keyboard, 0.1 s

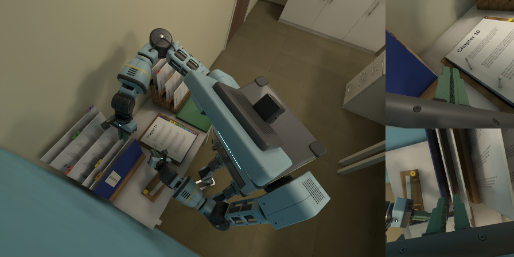R -277 819 388, -19 94 -29, -87 -3 49, 13. L -163 1006 398, -49 45 75, 80 57 18, 4. Base. Camera 1126, 5 87 48, 100 -6 0

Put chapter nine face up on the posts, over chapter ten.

R> a4 f9 s5 l1 L> z3
